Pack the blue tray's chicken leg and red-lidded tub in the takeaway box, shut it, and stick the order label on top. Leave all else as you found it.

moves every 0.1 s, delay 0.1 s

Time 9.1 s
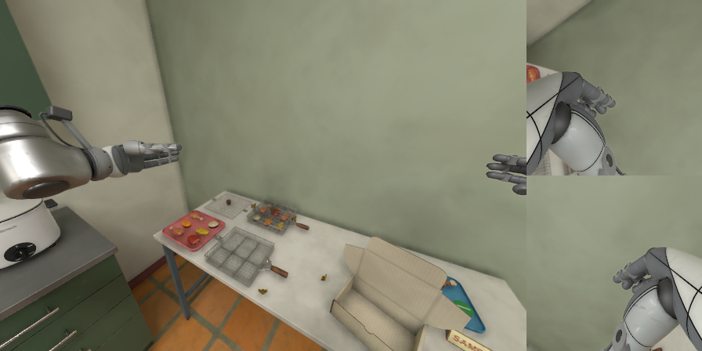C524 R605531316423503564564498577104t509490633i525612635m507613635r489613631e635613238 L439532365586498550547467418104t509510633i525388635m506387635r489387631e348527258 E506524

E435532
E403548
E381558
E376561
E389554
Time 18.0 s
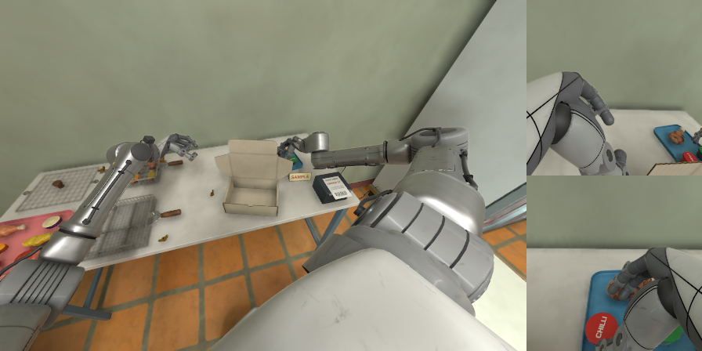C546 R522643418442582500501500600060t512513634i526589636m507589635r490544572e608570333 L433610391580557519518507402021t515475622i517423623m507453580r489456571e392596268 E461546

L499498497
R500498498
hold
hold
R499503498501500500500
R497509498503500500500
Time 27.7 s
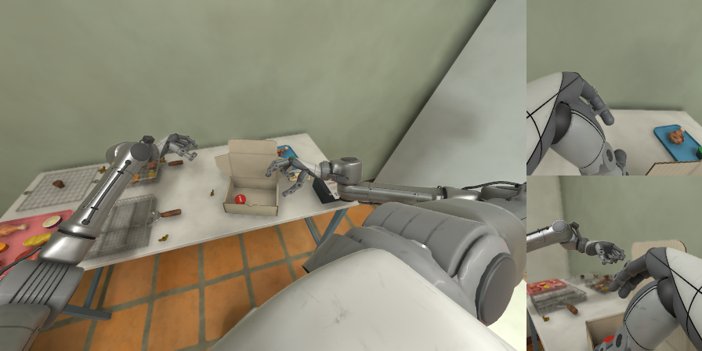C546 R513614349424558472439451562070t512508634i526594636m507594635r489543571e628580294 L432610391580557519518507402021t515475622i517423623m507453580r489456571e391596268 E461546

R535486535500501507500e499500503
R529488546497506503500e497496513
R523490554495509499500e495493520
R518493558494511497500e492491527
R514496559493512495500
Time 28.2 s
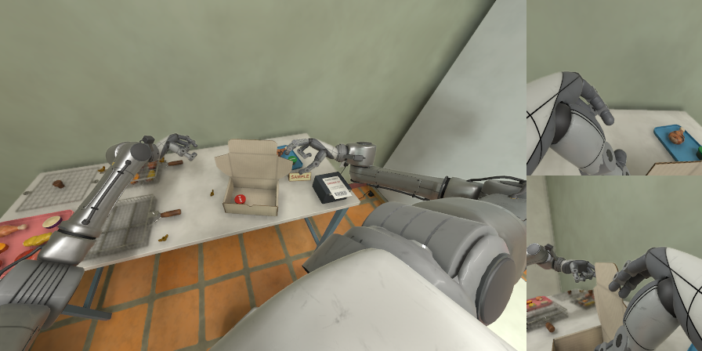C546 R529608372418552475447449568070t512508634i526594636m507594635r489543571e628579296 L432610391580557519518507402021t515475622i517423623m507453580r489456571e391596268 E461546

R510499559493511493500
R507503560492510491500
R503507560492509490500
R501510560492509488500
R499511556493508487500
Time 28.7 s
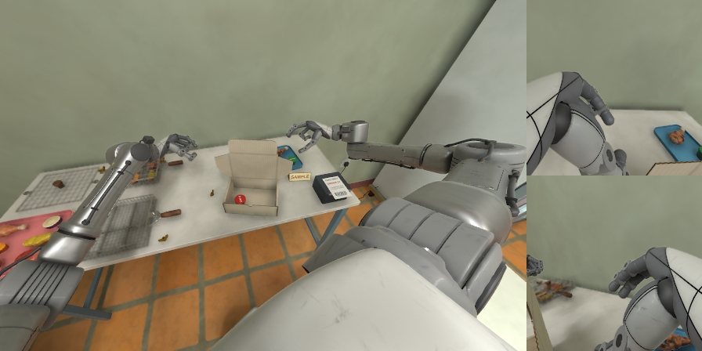C546 R533610404422560479453468582070t512508634i526594636m507594635r489543571e621568316 L432610390580557519519507402021t515475622i517423623m507453580r489456571e391596268 E461546

R497512552494506487500
R495516549494506486500
R493520548494506485500
R490527546495506486500
R487534543497506486500
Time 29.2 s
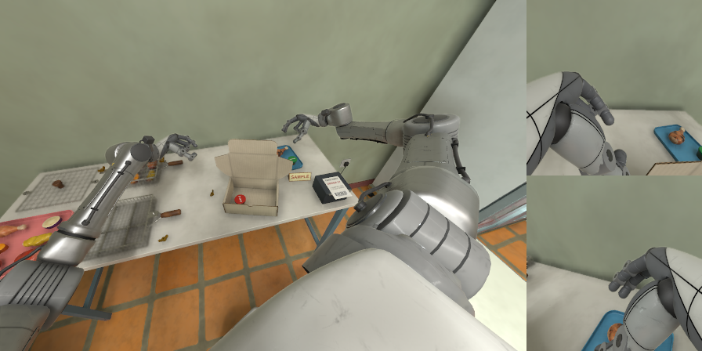C546 R532620432436573477457490590070t512508634i526594636m507594635r489543571e603564339 L432610390580557519519507402021t515475622i517423623m507453580r489456571e391597267 E461546

R485540532498505489500
R486541520499504492500
R489534509500502495500
R493523501
R496511498
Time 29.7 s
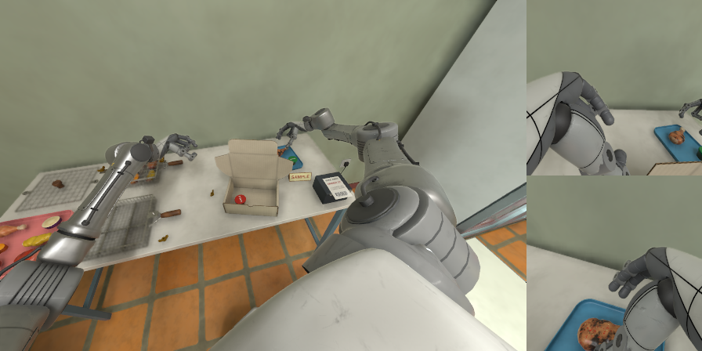C547 R527640445445580477461500592070t512508634i526594636m507594635r489543571e581577351 L432610390580557519518507402021t515475622i517423623m507453580r489456571e391597267 E461546

R499503498501501499500
R499499498
hold
R499499498t500502500i500499500m500498500
R498505497500499500500t500501500i500501500m500499500
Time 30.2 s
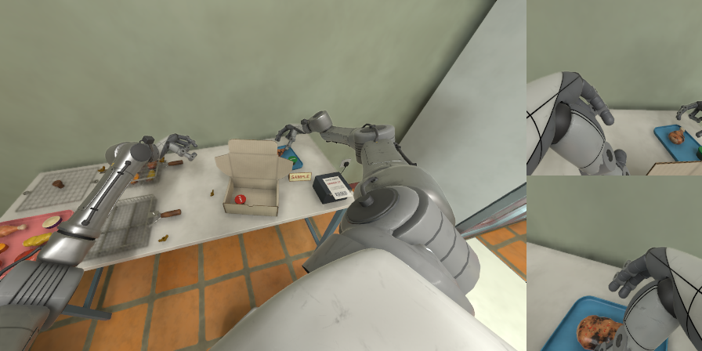C547 R526643445446581478462500592070t512508634i526594636m507594635r489543571e580578352 L432610390580557519518507402021t515475622i517423623m507453580r489456571e391597267 E461546

R496512497500497500500t500506500i499498500m500497500
R493519496500497500500t500501500i500499500m500499500
R492523496500497500500i500501500
R493522495t500504500i500498500m500497500
R495517495t500501500i500499500m500498500
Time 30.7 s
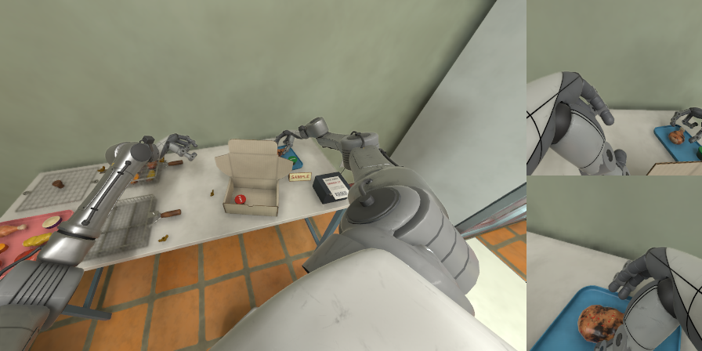C547 R523652444446581475457500590066t512511634i526594636m507592635r489543571e573585353 L432610390580557519518507402021t515475622i517423623m507453580r489456571e391597267 E461546

R497511495t501504500i500496500m500495500
R498506496t501504500i500496500m500495500
R499502497i500496500m500495500
Rt501504500i500496500m500495500
Rt501504500i500495500m499495500
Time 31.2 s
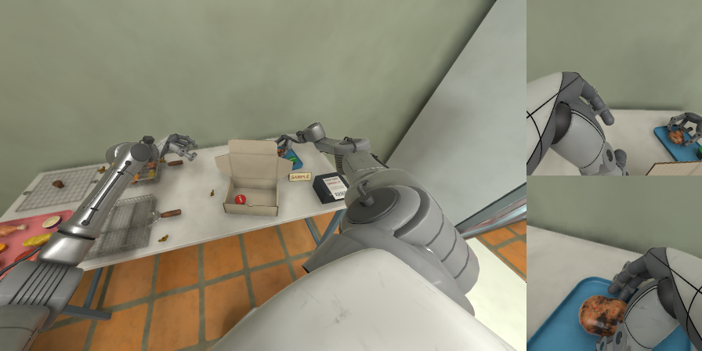C546 R522657444446581475457500590055t513516634i526589636m507586635r489543571e568590353 L432610390580557519518507402021t515475622i517423623m507453580r489456571e391597267 E461546

Ri500495500m499495500
Rt501504500i500495500m499495500
Rt500499500i500499500m500495500
Rm500495500
Rt500502500i500498500m500499500
Rt501508499i500496499m499499499r500500499
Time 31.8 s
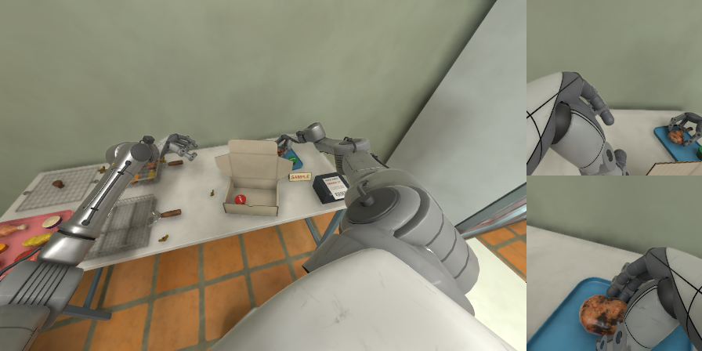C546 R522657444446581475457500590049t513517634i526584636m507580635r489543571e568590353 L433610390580557519518507402021t515475622i517423623m507453580r489456571e391597267 E461546

R500498496t501513498i499494499m499497499r500500497
R500494497t501513498i499494499m499496499
R500487497t501512498i499493499m500495499r500500497
R501476498t501511499m500495499r500500497
R503468498t500511499r500500497
R504469499t500511498r500500497
